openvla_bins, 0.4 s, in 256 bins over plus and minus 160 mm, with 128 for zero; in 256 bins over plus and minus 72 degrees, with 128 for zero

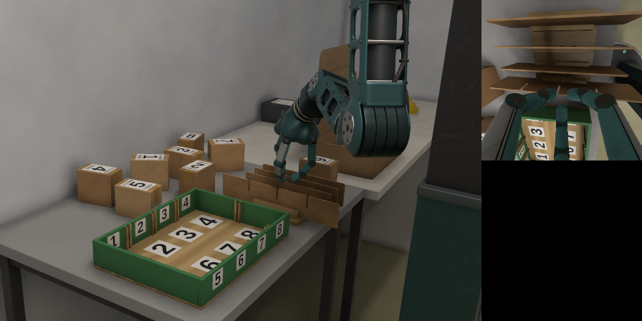R 104 31 1244, -18 90 41, 42 44 -79, 21, tips 0 -19 152, 16 9 153, -16 9 152. Base. Camera 1333, 4 -95 -32

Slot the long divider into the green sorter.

125 150 133 128 128 128 34 128 129 128 127 127 128 128 128 128 128 128 128
